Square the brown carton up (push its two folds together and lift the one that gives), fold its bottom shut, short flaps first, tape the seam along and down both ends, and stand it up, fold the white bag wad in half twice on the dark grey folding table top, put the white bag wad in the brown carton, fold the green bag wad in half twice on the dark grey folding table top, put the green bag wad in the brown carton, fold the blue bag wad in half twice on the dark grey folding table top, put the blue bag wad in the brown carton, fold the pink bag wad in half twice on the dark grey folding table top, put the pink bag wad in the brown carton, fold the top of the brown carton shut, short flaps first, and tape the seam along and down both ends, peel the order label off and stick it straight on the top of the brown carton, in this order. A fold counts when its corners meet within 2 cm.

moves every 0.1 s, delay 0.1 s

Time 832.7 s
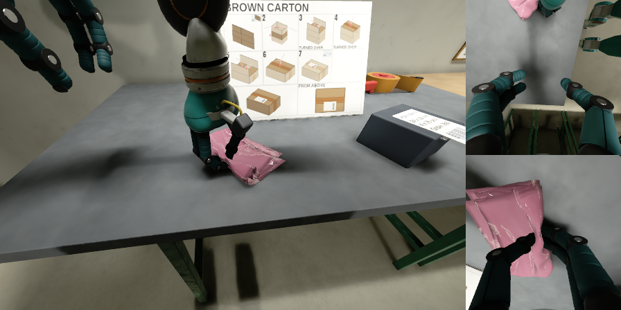C541 R494557311507600506422509438001t500483645i512502646m488502645e556464300 L455512305500600500511500401055t500537646i512464646m488464647e391444267 E493540

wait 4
R502493500
R503484500499501501500
R504474501500505501500
R505467500500509501500
R505460500500513502500
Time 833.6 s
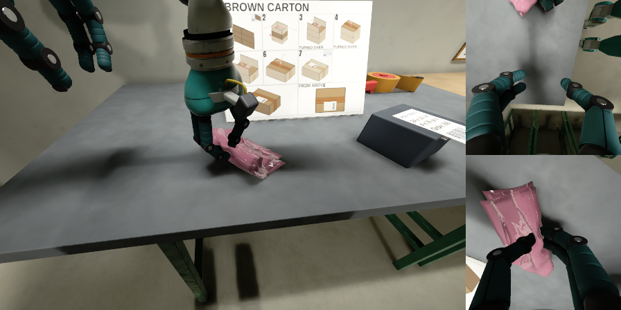C541 R495548311506600505419508442001t500483645i512502645m488502645e559460299 L455512305500600500511500401055t500537646i512464646m488464647e391444266 E493540

R506457500500516503500e516472497
R507455500501518503500e516471495
R507455500501518503500e516473494
R507455501500518503500e515474493
R508456501500518503500e516475492
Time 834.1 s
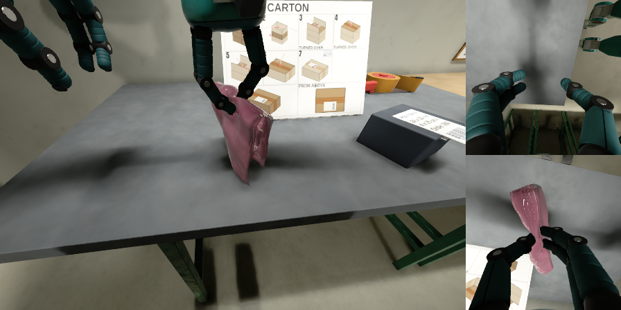C541 R498525311502600506405504470001t500483645i512502645m488502645e568446297 L455512305500600501511500401055t500537646i512464646m488464647e391444266 E493540

R511453501500521503500e519474490
R515452501500525504500e522474487
R519451501501528505500
R521450501501530505500
R523453500500531505500
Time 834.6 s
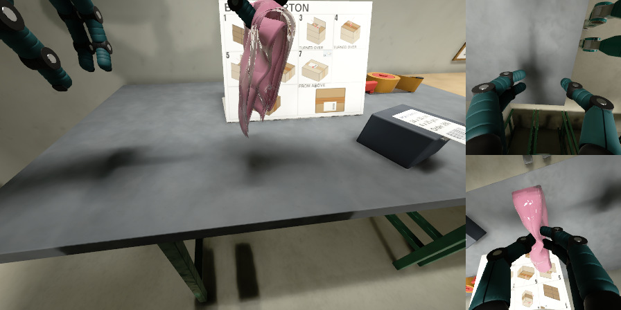C541 R506498312497600507401496515001t500484645i512502645m488502645e579432291 L455512305500600501511501401055t500537646i512464646m488464647e391444266 E493540

R525455501500531505500
R529461502501529504500e527481478
R533470503501525504500e527486478
R536480504500519503500e530495480
R539488504500514502500e530499480
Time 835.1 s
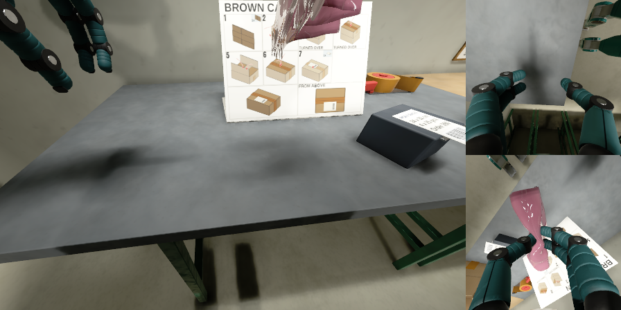C541 R522478313493599512423487562001t500484644i512502645m488502645e594422279 L455512305500600501511500401055t500537646i512464646m488464647e391444266 E493540

R542496505500511501500
R544497505500511501500
R546501505500511501500
R546501506500511502500
R545500506500511502500t500524488
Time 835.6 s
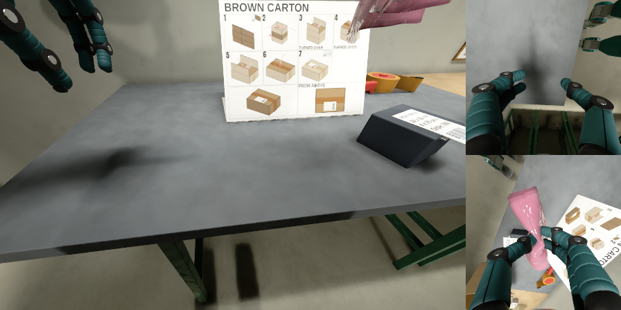C541 R545475315492599514439485578000t500484644i512502645m488502645e611425268 L455512305500600500511500401055t500537646i512464646m488464647e391444266 E493540

R545500505500511501500
R545500505500511501500
R542500505501510501500
R527500503501506501500
R509500501500502500500
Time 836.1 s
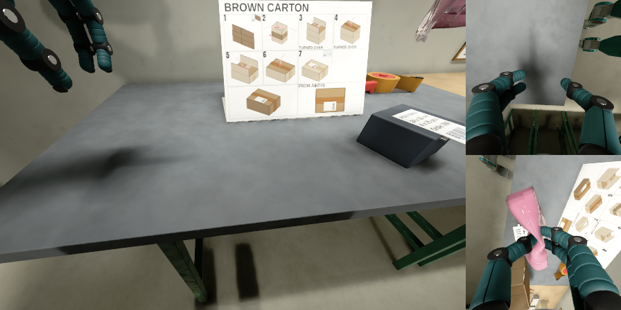C541 R569475318492598516455482588000t500485644i512502645m488502645e624430255 L455512305500600500511500401055t500537646i512464646m488464647e391444266 E493540

hold
hold
hold
R500500500
hold
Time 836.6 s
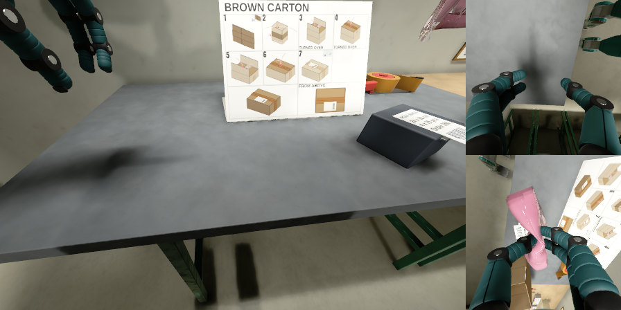C541 R570475318492598516456483588000t500485644i512502645m488502645e624431254 L455512305500600500511500401055t500537646i512464646m488464647e391444266 E493540

hold
hold
B500498500
B500495500
B500491500
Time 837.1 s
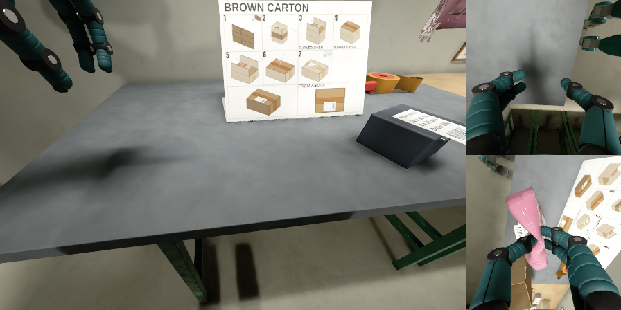C541 R569475318492598516456483588000t500485644i512502645m488502645e624431254 L455512305500600500511500401055t500537646i512464646m488464647e391444266 E493540

B500488500
B500486500
B500484500
B500481500
B500478500
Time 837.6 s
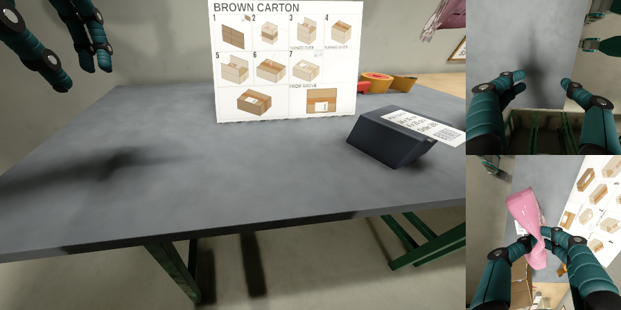C541 R569475318492598516456483588000t500485644i512502645m488502645e624431254 L455512305500600500511500401055t500537646i512464646m488464647e391444266 E493540

B500476500
B500474501
B500472501
B500469500
B500467500
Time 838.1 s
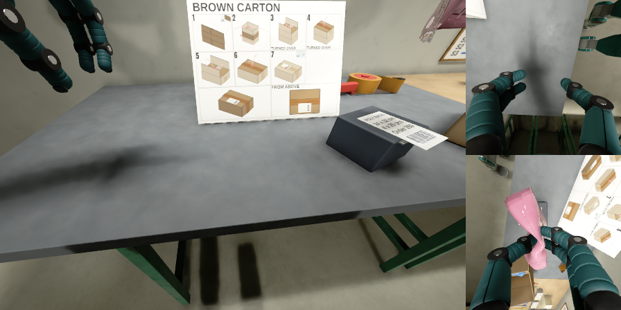C541 R569475318492598516456483588000t500485644i512501645m488502645e623431254 L455512305500600500511500401055t500537646i512464646m488464647e390444266 E493540

B500466500
B500465500
B500464500
B500463501
B500462501
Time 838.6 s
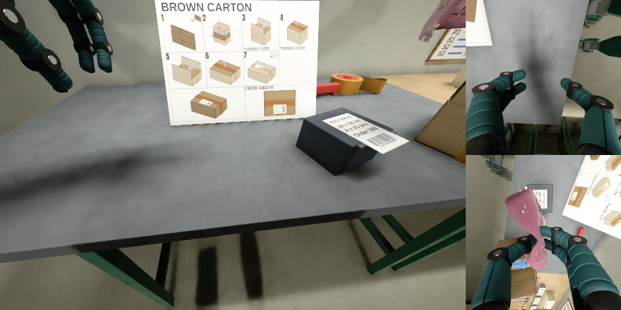C541 R569475318492598516456483588000t500485644i512501645m488502645e623431254 L455512305500600500511500401055t500537646i512464646m488464647e390444266 E493540

B500461500
B500460500
B500460500
B501460501
B501460501
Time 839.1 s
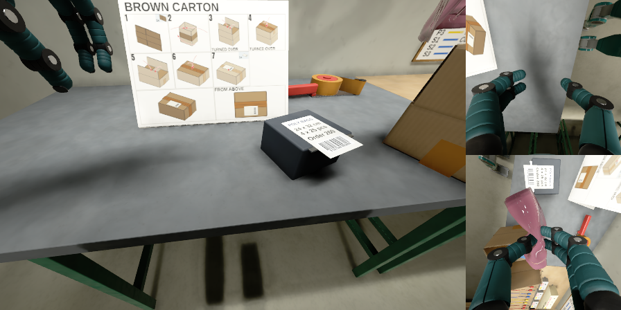C541 R569476318492598516456483588000t500485644i512501645m488502645e622431254 L455512305500600500511500401055t500537646i512464646m488464647e389444266 E493540

B500461500
B500462500
B500463500
B500463500
B500464500
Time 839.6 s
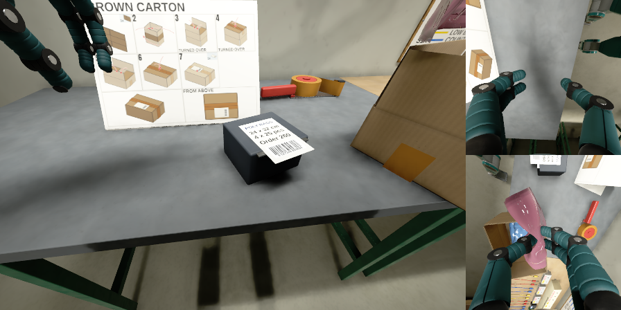C541 R569475318492598516456483588000t500485644i512501645m488502645e622431254 L455512305500600500511500401055t500537646i512464646m488464647e389444266 E493540

B500466501
B500468501
B500470500
B500472500
B500474500
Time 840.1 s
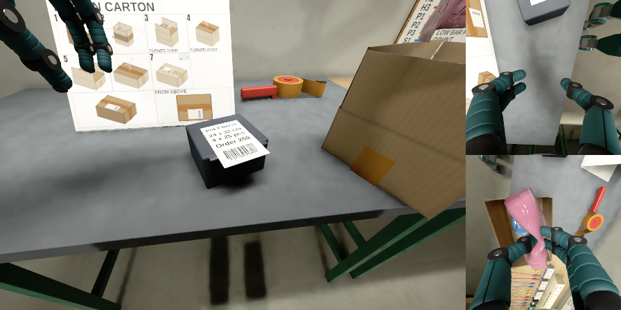C541 R569475318492598516456483588000t500485644i512501645m488502645e623431254 L455512305500600500511500401055t500537646i512464646m488464647e390444266 E493540

B500476500
B500478500
B500481500
B500483500
B500486500
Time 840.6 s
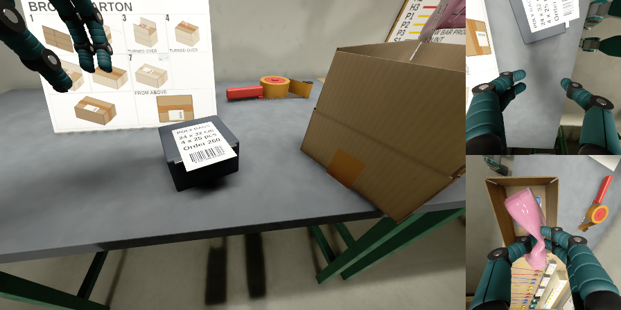C541 R570476318492598516456483588000t500485644i512501645m488502645e623431254 L455512305500600500511500401055t500537646i512464646m488464647e390444266 E493540

B500489500
B500492500
B500495500
hold
hold
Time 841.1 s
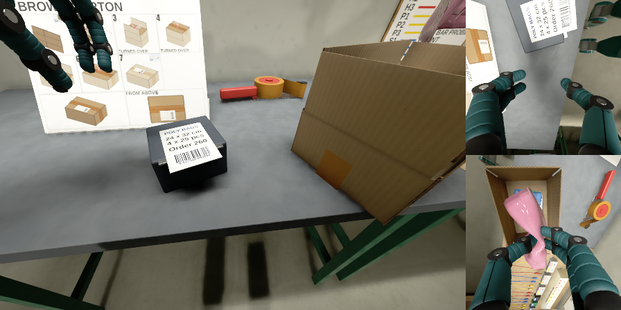C541 R569476318492598516456483588000t500485644i512501645m488502645e624431254 L455512305500600500511500401055t500537646i512464646m488464647e391444266 E493540

hold
hold
hold
hold
hold
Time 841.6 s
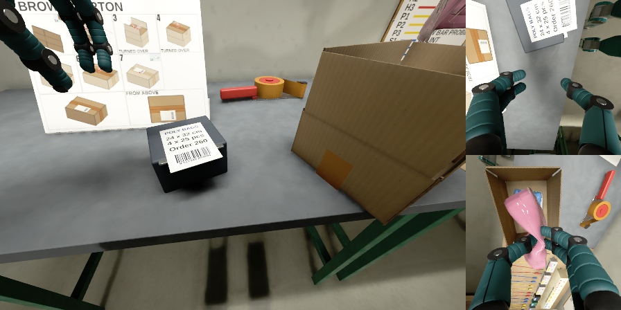C541 R569476318492598516456483588000t500485644i512501645m488502645e624431254 L455512305500600500511500401055t500537646i512464646m488464647e391444266 E493540

hold
hold
R501515499498500499500
R502530499495500498500
R502537499494500497500
R502536499494500497500
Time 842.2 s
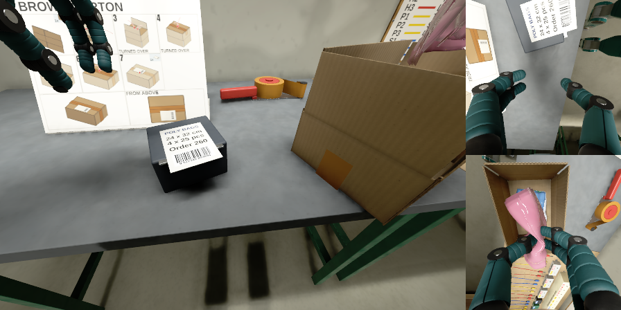C541 R570482318494599512455486588000t500485644i512501645m488502645e624432255 L455512305500600500511500401055t500537646i512464646m488464647e391444266 E493540

R502536498494500497500
R502535498494500497500
R503535498494500496500
R503535498493500496500e493505513
R502536497492500496500
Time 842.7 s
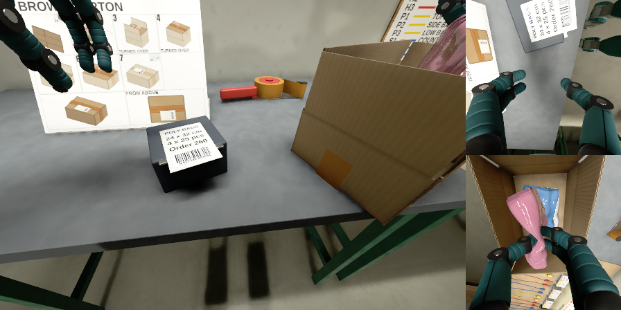C541 R571504316501600499455501589000t500485644i512501645m488502645e623437261 L455512305500600500511500401055t500537646i512464646m488464647e391444266 E493540

R501535496492500496500
R502534497491501495500
R501529499492501496500
R499523502495500497500
R498518504497500498500
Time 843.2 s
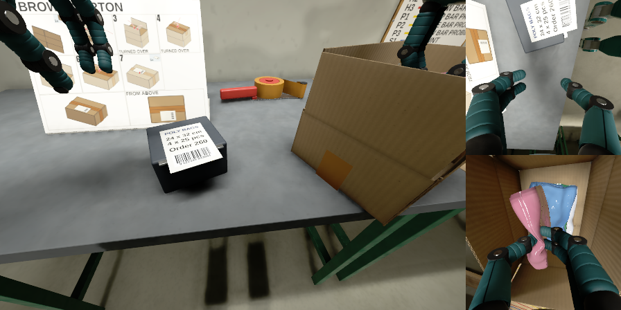C541 R572520314507599485456517588000t500485644i512501645m488502645e618442270 L455513305500600500511500401055t500537646i512464646m488464647e391444266 E493540

R497516506
R496515506501500500500
R496516507502500501500
R497516507503500502500
R497516506504500502500e499503502
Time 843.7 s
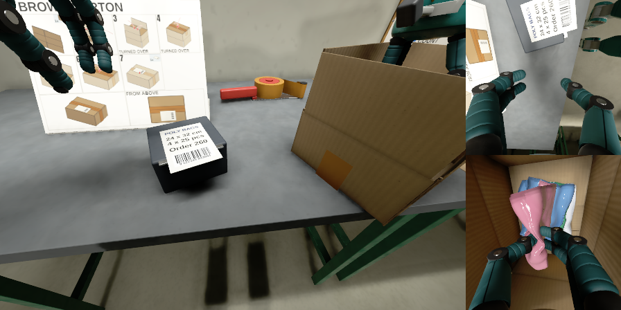C541 R570531318508598483456518588000t500485644i512501645m488502645e614447275 L455512305500600500511500401055t500537646i512464646m488464647e391444266 E493540

R497514506506500503500
R497514506506499503500
R498513505506500503500
R498512503505500503500
R498511503505500503500
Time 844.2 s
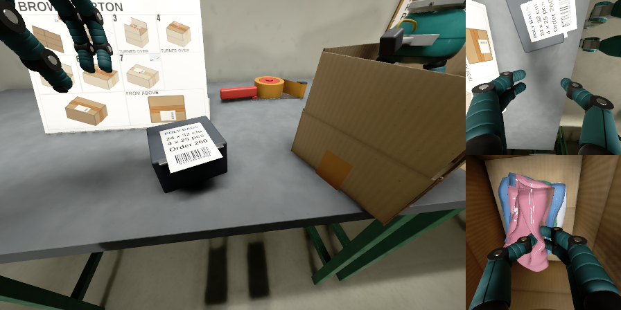C541 R569538321503600493455507589000t500485644i512501645m488502645e615449275 L455512305500600500511500401055t500537646i512464646m488464647e391444266 E493540

R498511503505500502500
R499510502504500502500i500484491m500483491
R500506501t500517492i500492494m500491494
R501502500t500504498i500507499m500507499
R500500499501500500500t500494501i500518501m500517501
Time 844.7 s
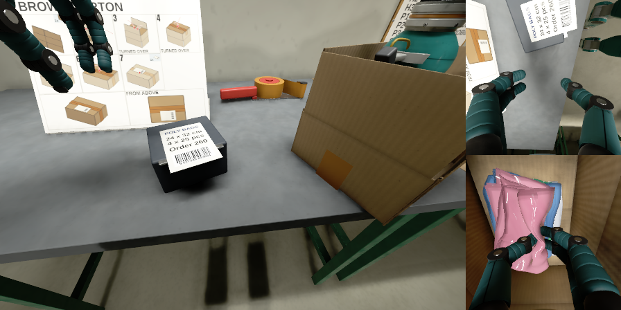C541 R568543322500600499455501589000t500485644i512502645m488502645e616451274 L455512305500600500511500401055t500537646i512464646m488464647e391444266 E493540

R500499498t500492502i500519502m500518502
Rt500491502i500515502m500515502
Rt500496501i500506501m500506501
R501500499t500499500i500501500
R501497499
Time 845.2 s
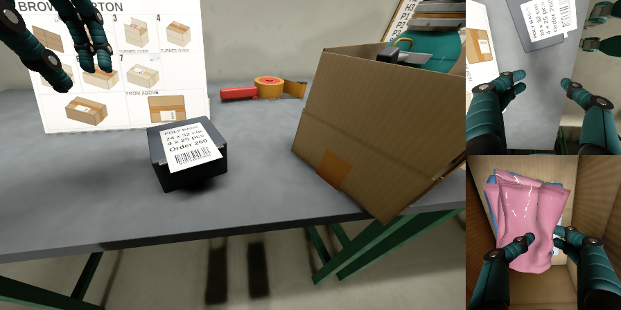C541 R568543322500600500455500589027t500477646i512522647m488522647e617451274 L455512305500600500511500401055t500537646i512464646m488464647e391444266 E493540

R501487498
R502476497t500501500m500499500
R502469495i500499500
R503466494501500501500t500501500
R504461494502500501500i500499500e510482482
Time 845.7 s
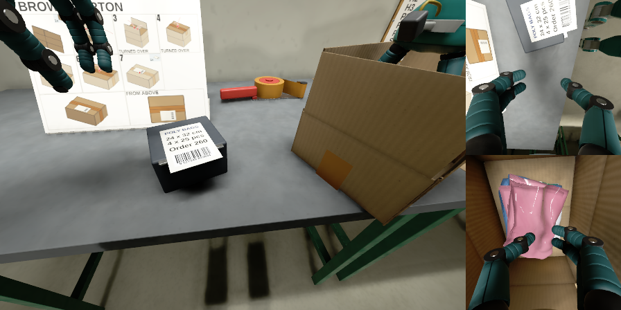C541 R569532320500600501455499589025t500478646i512521647m488521647e619447270 L455512305500600500511500401055t500537646i512464646m488464647e391444266 E493540

R505458494503500502500e510482480
R505456493503500502500
R505456493503500502500
R505457493503500502500
R505460494503500502500
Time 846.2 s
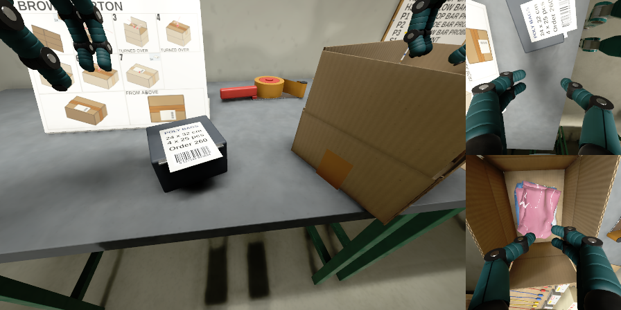C541 R572510317497600506455493589025t500479646i512520647m488521647e625439259 L455512305500600500511500401055t500537646i512464646m488464647e391444267 E493540

R503475496
R501491499
hold
hold
hold
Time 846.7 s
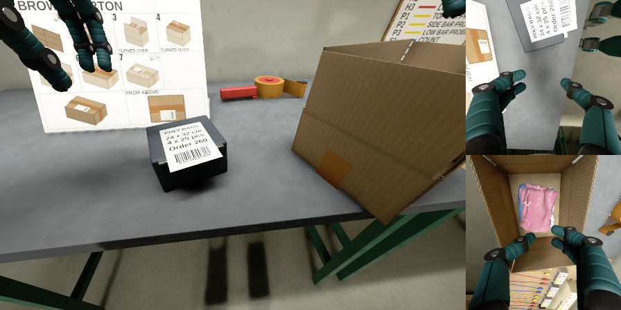C541 R573499315495599509455490589025t500479646i512520647m488521647e627437254 L455512305500600500511500401055t500537646i512464646m488464647e391444266 E493540

hold
R494493497502489503500t500505500i500495500m500494500 L494491497503511498500t500509500i500491500m500492500
R487485495504478507500 L488482495506521495500t500517500i500483500m500484500
R484481494505474509500t500505500i500495500m500494500 L485478494508525494500t500521500i500476500m500477500
R485481494505474509500t500505500i500495500m500494500 L485479494507526494500t500526500i500474500m500474500
R485482494505474509500t500505500i500495500m500494500 L486479494507526494500t500517500i500481499m500481499
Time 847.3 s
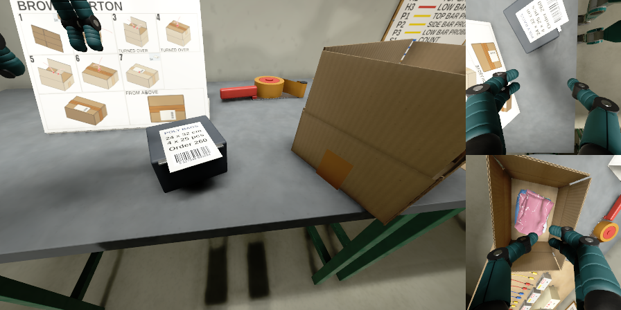C541 R568494314484598511435481574015t500483646i512516647m488515647e628436251 L451506303507599507487508401085t500552646i512449647m488449647e384442259 E493540

R485482495504474509500t500505500i500495500m500494500 L486479495507525494500t500510499i500490499m500489499
R484482495504473508500t500505500i500495500m500494500 L486478495507525494500t500506499
R484482495505473508500t500505500i500495500m500494500e499496500 L486479494507526495500e485496472
R484482495505474509500t500505500i500495500 L486479494507526495500t500502500i500499500e487496473
R485481496505474509500t500501499i500499499m500498499 L486478495507526494500e489497475
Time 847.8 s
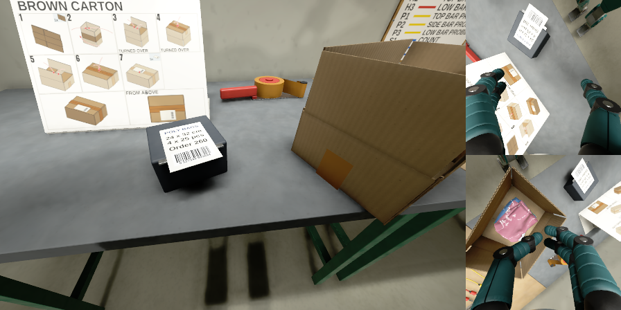C541 R559484311464593507413464533000t500491646i512509647m488507647e629436249 L444494300523596514444525421124t500572645i512431646m488430646e374441244 E493540

R485483495504474509500t500507497i500494498m500493497 L485480495507526494500
R485483496504475508500t500515492i500488495m500487494 L485479496508525494500
R491489497503484505500t500523487i500482491m500482490 L486479496507525494500
Rt500516491i500488494m500487493 L486479495507526494500
R500500500t500509495i500494497m500492496 L487479495507526494500
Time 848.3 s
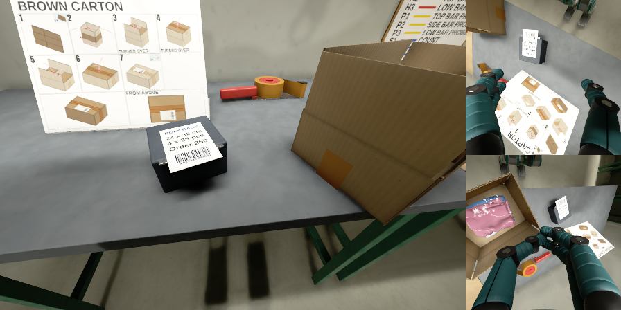C541 R552475308450587495414450491000t500497643i512503645m488502645e627436253 L436482298540591512419541459124t500572646i512430646m488430646e369441232 E493540

Rt500501499i500499500m500498499 L487481496507524495500
Rt500498501i500502501m500501501 L492489498505515497500
L497496499
hold
Ri500501500m500499499
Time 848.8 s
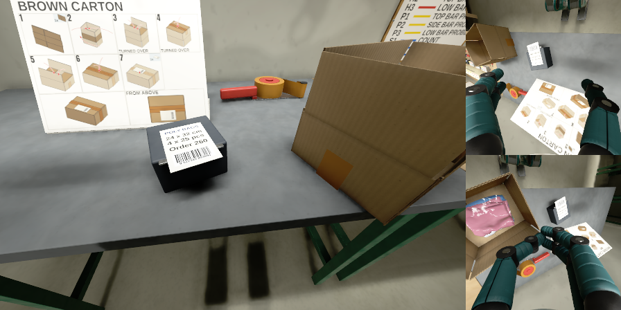C541 R551475308450587495414450491000t500495644i512504646m488503646e627436253 L431475296550586506414550491124t500572646i512430646m488430646e367441229 E493540

hold
B500499501
B499496502
Ri500499500 B498493503
B498490504
B497488505
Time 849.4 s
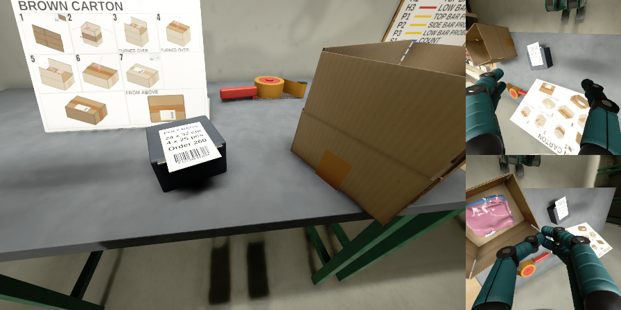C541 R551475308450587495414450491000t500495644i512505646m488503646e627436252 L431475296550586506414550491124t500572646i512430646m488430646e368441229 E493540

B496485506
B496483507
B496480509
B495477510
B494475511
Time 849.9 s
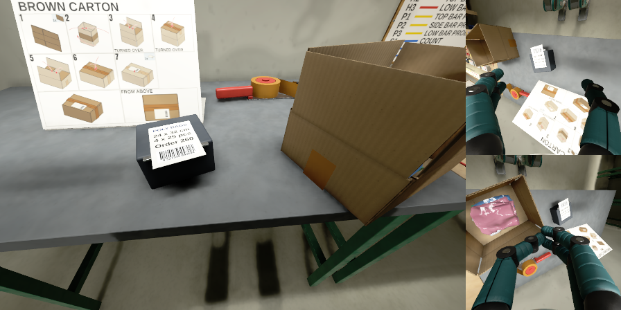C541 R551475308450587495414450491000t500495644i512504646m488503646e627436253 L431475296550586506414550491124t500572646i512430646m488430646e368441229 E493540

L501500500 B493473511
B493471512
B493469513
B493468514
B492466515
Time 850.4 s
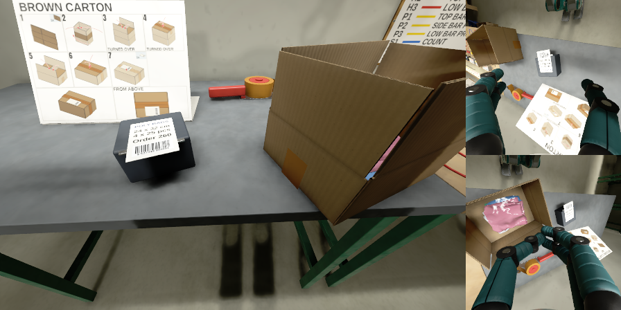C541 R551475308450587495414450491000t500495644i512504646m488503646e627436253 L432475296550586506414550491124t500572646i512430646m488430646e368441229 E493540

B492464516
B492463516
B492462516
B491462516
B491461517
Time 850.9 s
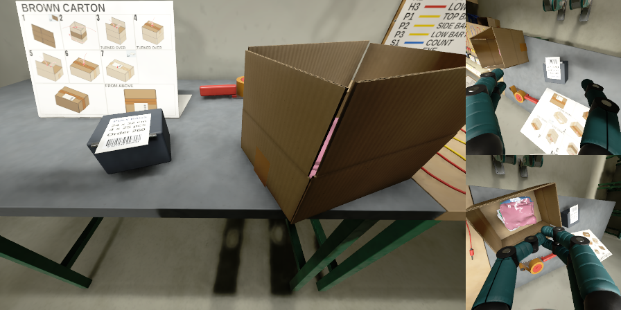C541 R551475308450587495414450491000t500495644i512504646m488503646e627436253 L432475296550587506414550491124t500572646i512430646m488430646e367441229 E493540

B491460517
B491460517
B491460517
B491460517
B491461517
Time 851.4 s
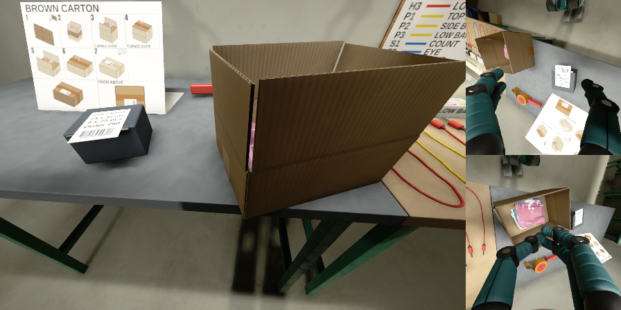C541 R551475308450587495414450491000t500495644i512504646m488503646e627436253 L432475296550587506414550491124t500572646i512430646m488430646e367441229 E493540

B491461517
B491462516
B492463516
B492464516
B492465515
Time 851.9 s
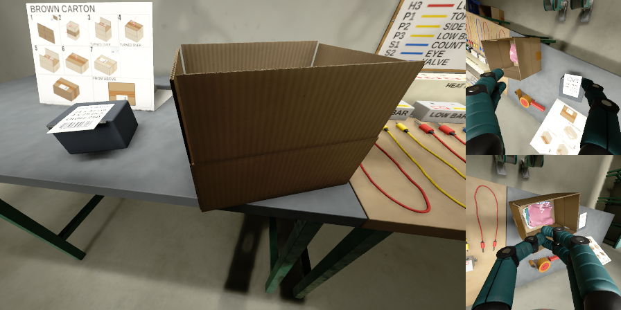C541 R552475308450587495414450491000t500495644i512504646m488503646e627436253 L432475296550587506414550491124t500572646i512430646m488430646e367441229 E493540

B492467514
B493469513
B493470513
B494472512
B494474511
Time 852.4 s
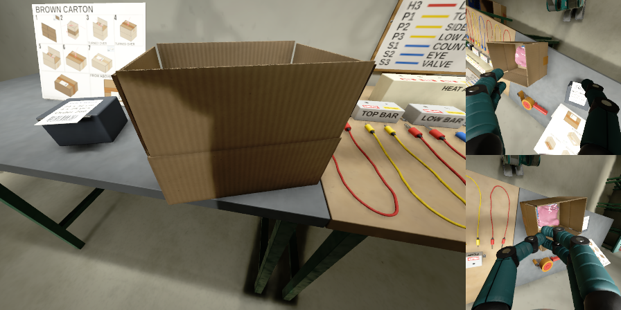C541 R551475308450587495414450491000t500495644i512504646m488503646e627436253 L432475296550587506414550491124t500572646i512430646m488430646e367441229 E493540

B494477510
B495479509
B496482508
B496484507
B497487506
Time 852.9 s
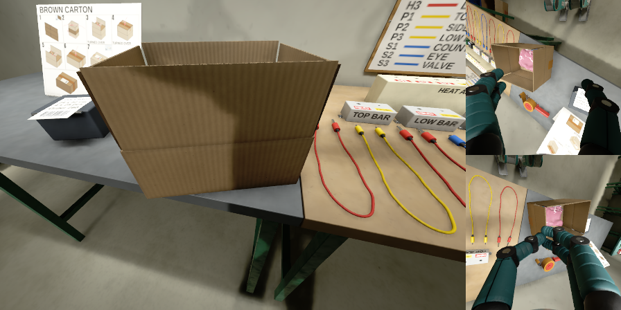C541 R551475308450587495414450491000t500495644i512504646m488503646e627436253 L432475296550587506414550491124t500572646i512430646m488430646e367441229 E493540

B498489505
B498492503
B498495502
hold
hold
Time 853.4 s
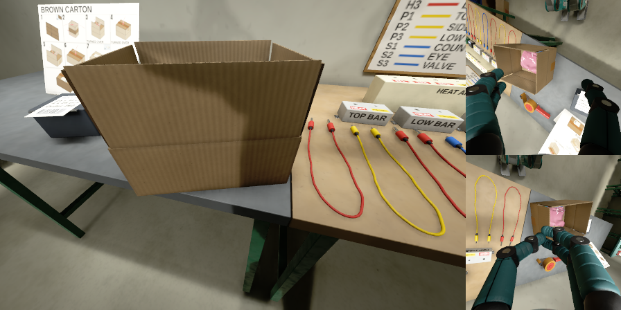C541 R552475308450587495414450491000t500495644i512504646m488503646e627436252 L432475296550587506414550491124t500572646i512430646m488430646e367441229 E493540

hold
hold
hold
hold
hold
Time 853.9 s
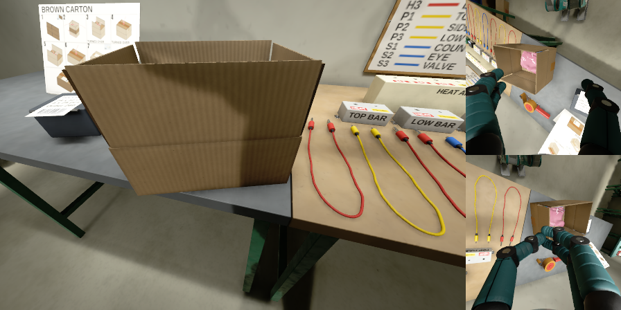C541 R551475308450587495414450491000t500495644i512504646m488503646e627436253 L432475296550587506414550491124t500572646i512430646m488430646e367441229 E493540

hold
E503494
E514476
E527453
E535440
E530449
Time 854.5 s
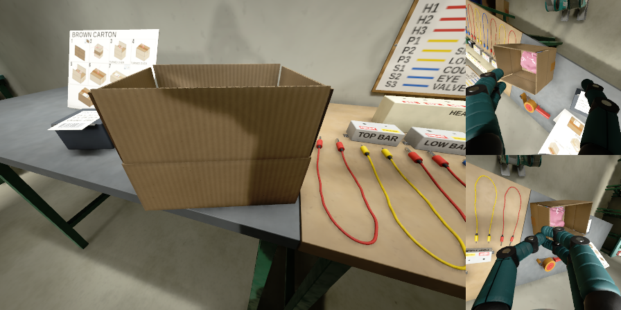C534 R557477304450587499413450497000t500495644i512504646m488503646e628438243 L436477300550587502414550497124t500572646i512430646m488430646e368444237 E497534

hold
hold
hold
Rt500501500m500498500
hold
hold
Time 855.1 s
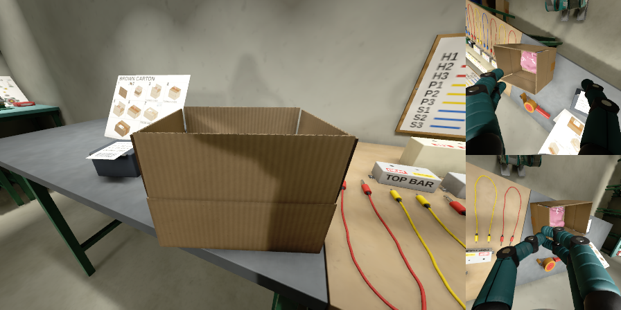C526 R563480298450587503414450504000t500495645i512505646m488503647e629441232 L442480304550587498414550504124t500572646i512430646m488430646e369447247 E502525

R499504501m500498499 L502502502
R491522506502500502500 L512512512500500497500
R483541512504500504500m500499499 L523524523500501494500
R480551516504501506500t500501499 L528530528499501493500
R480551516504501506500 L529529529500501493500
R480551515505501505500 L529529528500501493500
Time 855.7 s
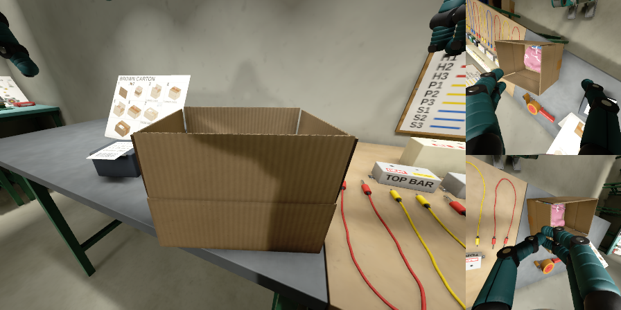C526 R557495303446584506416445502000t500496645i512505646m488503646e629445235 L451488312556583497417556504124t500572646i512430646m488430646e372452256 E502525

R480551514505501505500i500499500e496516519 L528529527500501493500
R480552514505501506500e494518521 L528529527500500494500e518519526
R481548514505501505500e494521521 L529529528500500494500e520520525
R489530509503501503500e496514513 L529528528501501493500e523522524
R497511503 L527528525500501493500
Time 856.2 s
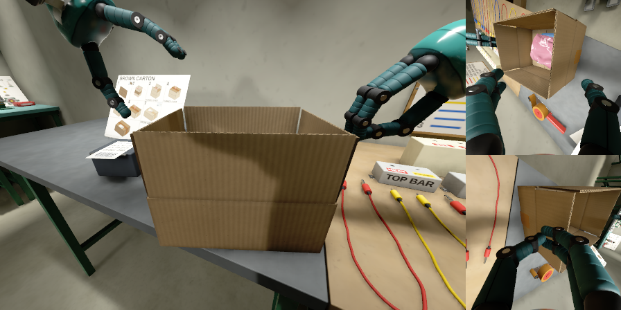C526 R547520310438578513422438499000t500495644i512504646m488503646e627455246 L465502325565576495424565505124t500572646i512430646m488430646e382463271 E502525

L516516515
L505507505
L500500501501499500500
hold
hold
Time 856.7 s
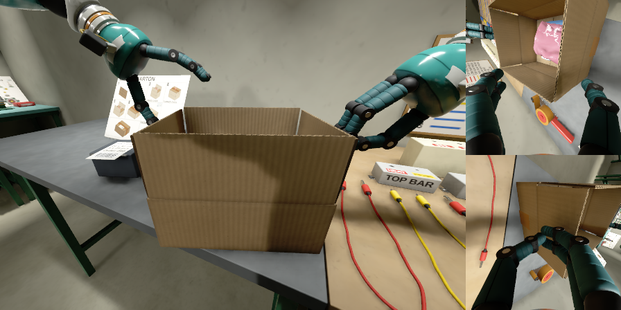C526 R545525311437576515423437498000t500495644i512504646m488503646e627456247 L474511334570571494429571506124t500572646i512430646m488430646e389470277 E502525

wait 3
R499499501
hold
R500500500
hold
hold
R493498501 L507498499
